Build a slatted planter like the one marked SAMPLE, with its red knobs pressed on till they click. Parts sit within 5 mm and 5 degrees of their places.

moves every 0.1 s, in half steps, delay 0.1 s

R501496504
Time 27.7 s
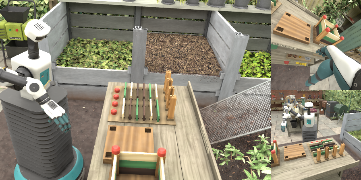C532 R417709495500600500591500459096t515488623i521606624m504606625r487607622l472604602e316639514

R499492504
R498484502e495494497
R498472502e496480499
R498458502e498462500
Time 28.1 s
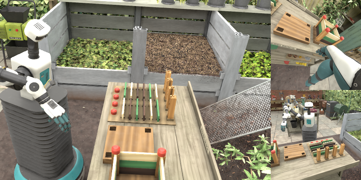C532 R417708494500600500591500459096t515488623i521606624m504606625r487607622l472604602e316639515

R499450504e501448504
R499440504e502438510
R501436504500500500500e505432515
R501438504e505436513
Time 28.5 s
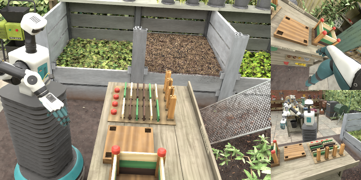C532 R417698495500600500591500459096t515488623i521606624m504606625r487607622l472604602e317628517

R501444504e504442509
R500448502e503446506
R500448502e503448504
R500448502e503448504
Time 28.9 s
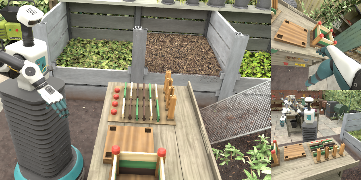C532 R417687495501600500591500459096t515488623i521606624m504606625r487607622l472604602e318614521

R500448502e503448504
R502452502e502452500
R503452504e502454498
R501452504e502452498
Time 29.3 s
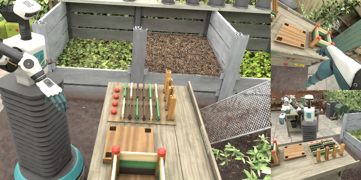C532 R417678495501600500591500459096t515488623i521606624m504606625r487607622l472604602e320603522

R500448502e502450502
R500450502e502452500
R502452502e502454498
R503454504e501456496
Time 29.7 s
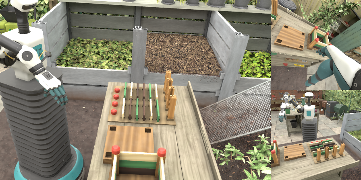C532 R417669495500600500591500459096t515488623i521606624m504606625r487607622l472604602e321592524

R502452502e500456498
R500454502e499458496
R500456502e499460496
R501458504e499462494
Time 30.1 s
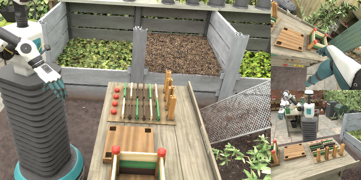C532 R417660495500600500591500459096t515488623i521606624m504606625r487607622l472604602e321583524

R501464504e498468488
R501476504e495478483
R500488502e495492485
hold
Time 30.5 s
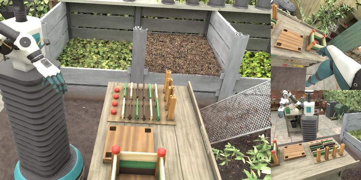C532 R417654495500600500591500459096t515488623i521606624m504606625r487607622l472604602e321576523

hold
R501496504
hold
hold
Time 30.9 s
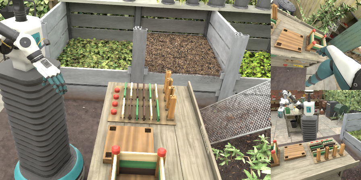C532 R417654494500600500591500459096t515488623i521606624m504606625r487607622l472604602e321576523

E493504
E470519
E440538
E415553
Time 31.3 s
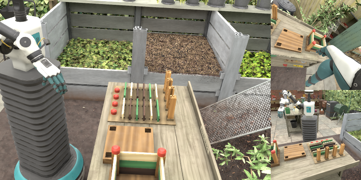C532 R417654495500600500591500459096t515488623i521606624m504606625r487607622l472604602e321575523

E410557
E428545
hold
hold
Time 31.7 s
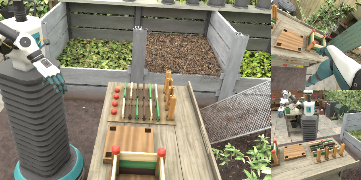C532 R417654495500600500591500459096t515488623i521606624m504606625r487607622l472604602e321575523

hold
hold
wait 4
R500494500
R500492497499500498500
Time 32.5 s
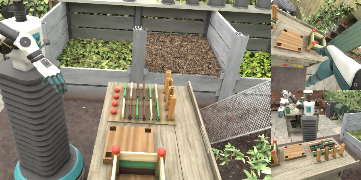C532 R417654495500600500591500459096t515488623i521606624m504606625r487607622l472604602e321575523

R501486492498500497500
R501482484498500494500
R499478478497500492500
R500476476497500490500
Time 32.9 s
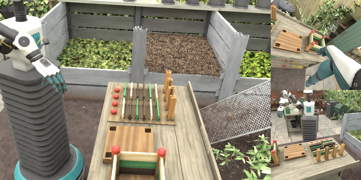C532 R417652492502600499591498459096t515488623i521606624m504606625r487607622l472604602e320576522

R500472470496502488500
R499470464495502486500
R497466458494502485500
R493466453494502485500
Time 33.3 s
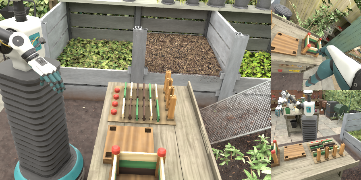C532 R417648486510599497590490459096t515488623i521606624m504606625r487607622l472604602e314582517

R491466447493504483500
R489468444493506483500
R488468439494506482500
R484472437494508482500
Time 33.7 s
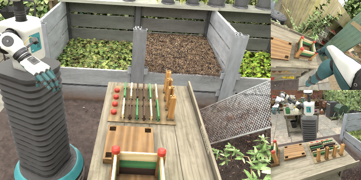C532 R416642475521597493588478457096t515488623i521606624m504606625r487607622l472604602e306592511

R481476432493508480500
R478482429493510480500
R477488428495512479500
R477494428496514481500
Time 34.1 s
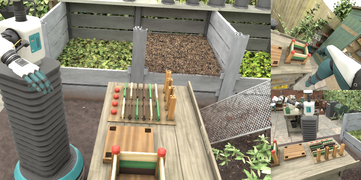C532 R413637462533594488581465454096t515488623i521606624m504606625r487607622l472604602e300607504

R478502429497514482500
R480512431497514485500
R482522434498514484500
R486532436499516486500
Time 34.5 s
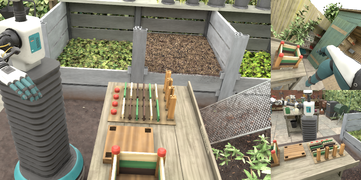C532 R409638447543589482572455448096t515488623i521606624m504606625r487607622l472604602e298625499

R491540440502516486500e529606489
R496548446505516489500
R502554452506516491500
R502556452504518495500
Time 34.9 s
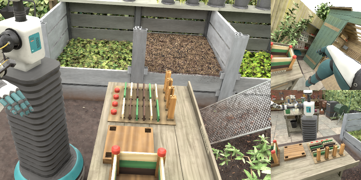C532 R407646434549584479561449440096t515488623i521606624m504606625r487607622l472604602e302647497

R498560447504522499500
R495562445505524506500
R500564453508524511500
R513568466509520513500
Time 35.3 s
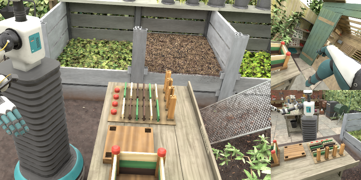C532 R406658423547585476552451430096t515488623i521606624m504606625r487607622l472604602e314665498

R524568482512518513500
R533566498515514517500
R543562511516510518500
R552554524514506519500
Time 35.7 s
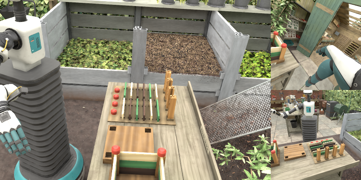C532 R410672418536591478547462420096t515488623i521606624m504606625r487607622l472604602e333675502

R557548535514504519500
R559538541514502519500
R558530547511498519500
R559522551511496519500
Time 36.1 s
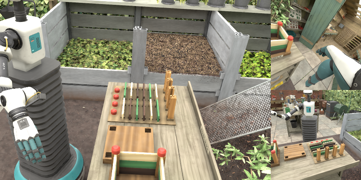C532 R420683424523596487549477416096t515488623i521606624m504606625r487607622l472604602e352678507

R557516555510496517500
R554508555509494516500
R548504552508494514500
R542500548508494514500
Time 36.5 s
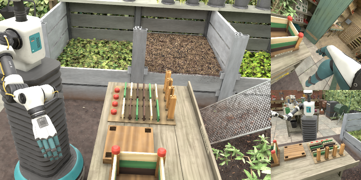C532 R431687434512599495553489416096t515488623i521606624m504606625r487607622l472604602e366676513

R537496545505494514500
R531494539503494510500
R525494534503496508500
R517494527502498506500
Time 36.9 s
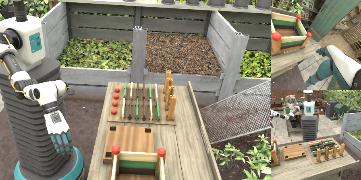C532 R439688442503600499557497418096t515488623i521606624m504606625r487607622l472604602e375673518

R511494519501498504500
R505494511
hold
hold
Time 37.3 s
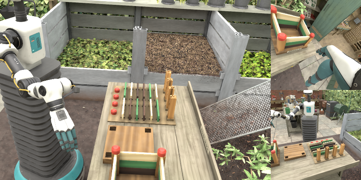C532 R441687446500600500558500419096t515488623i521606624m504606625r487607622l472604602e378672520

hold
hold
hold
R497492507
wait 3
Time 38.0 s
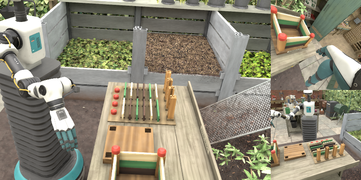C532 R441687446500600500558500419096t515488623i521606624m504606625r487607622l472604602e378672520

R498496504
B502503505
B504507514
B507513526
B510519536
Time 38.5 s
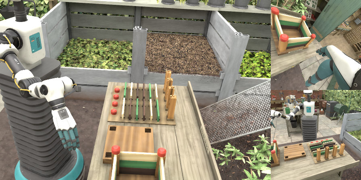C532 R444687448500600500560500420096t515488623i521606624m504606625r487607622l472604602e381672522

B514525546
B516529555
B518533563
B519536570
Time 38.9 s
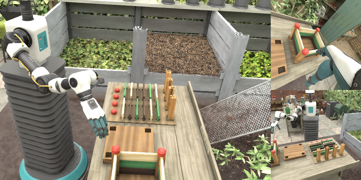C532 R474687470500600500569500428096t515488623i521606624m504606625r487607622l472604602e402672534

R495494503500500500500 B520539575
B521542579
R495494504 B522544582
B523545584
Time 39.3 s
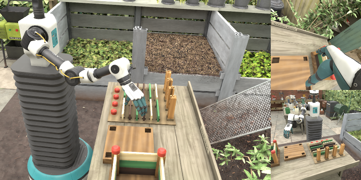C532 R516687513500600500583500444096t515488623i521606624m504606625r487607622l472604602e432672560

B523544584
B522543582
B521542580
B520540575
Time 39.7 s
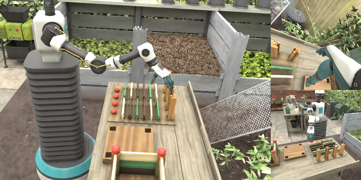C532 R553687572500600500594500466096t515488623i521606624m504606625r487607622l472604602e459672597

B519536568
B517532561
B515528554
B512523545
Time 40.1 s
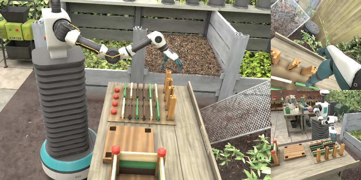C532 R571687627500600500599500486096t515488623i521606624m504606625r487607622l472604602e474672632

B510518535
B507512524
B504507514
hold
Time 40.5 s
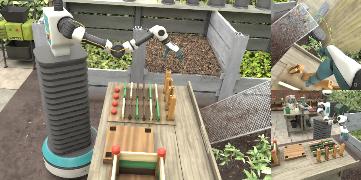C532 R576687657500600500600500497096t515488623i521606624m504606625r487607622l472604602e479672651

hold
hold
hold
hold
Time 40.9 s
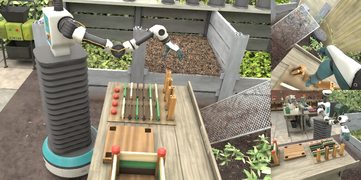C532 R576687658500600500600500497096t515488623i521606624m504606625r487607622l472604602e479672653

R496518505t500504501i500496501m500495500r500495500l500497502
R493544502t500512501i500488501m500488500r500488500l500491505
R491574502i500486501m500488500r500488500
R493582502t500512500i500489500m500488500r500488500l501491504
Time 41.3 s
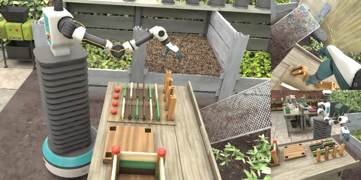C532 R576691659500600500600500498092t515493624i521600626m504601625r488601622l472601604e478674653

R493574502t500502500i500501500m500499500r500494500
R495556503t500513501i500495500m500496500r500494500l500494502
R495528503t500506500i500496500m500495500r500496500l500497501
R496510501t500503500i500497500m500495500l500497501
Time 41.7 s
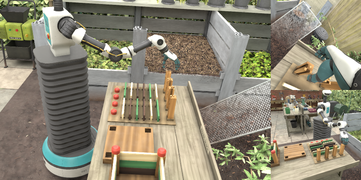C532 R575705659500600500600500497073t515504625i521591626m504592625r488589622l473591609e475681652

Rt500501500i500499500m500499500
Rt501518498i500490499m500495499
Rt500500499i500498500m500498500
Rt500495500
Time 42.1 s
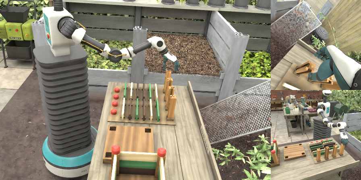C532 R575707659500600500600500497057t515513625i521585626m504587625r488586622l473588610e474682651

hold
hold
hold
hold
R498514501t500505500i500495500m500494500r500494500l500496500
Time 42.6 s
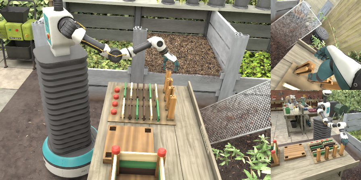C532 R575707659500600500600500497062t515508625i521585626m504585625r488586622l473588610e474682651

R497532503t500511500i500489500m500488500r500488500l500490500
R495546503t500511500i500489500m500488500r500488500l500490499
R496544501t500511500i500488500m500488500r500488500l500491499
R498540501t500510500i500487500m500488500r500488500l500490500
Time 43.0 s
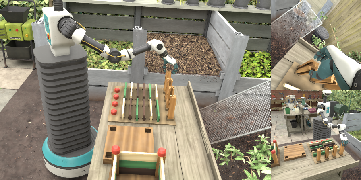C532 R575714659500600500600500497040t515519625i521575626m504573625r488574622l473577609e473683651

R498536501t500510500i500487500m500489500r500488500l500488500
R496522501t500510500i500493500m500494500r500494500l500490500
Rt500504498i500497498m500500499r500495500l500493500
Rt501512496i500493497m500498498
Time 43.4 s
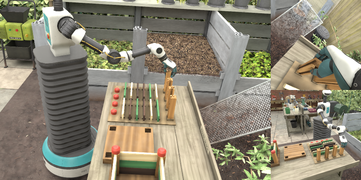C532 R575720659500600500600500497024t515526625i521565627m504564626r488562622l472564609e472685651

Rt502519493i499489495m500495497
Rt502519494i499488496
Rt502519494i499487496m500493498r500498500l500498500
hold
Rl500499500
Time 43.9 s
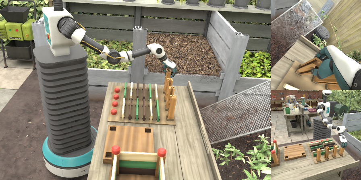C532 R575720659500600500600500497022t515528624i521565625m504565625r488559622l472561609e472685651

hold
R498494501
R498468501
R496436501
R485402493500504500500
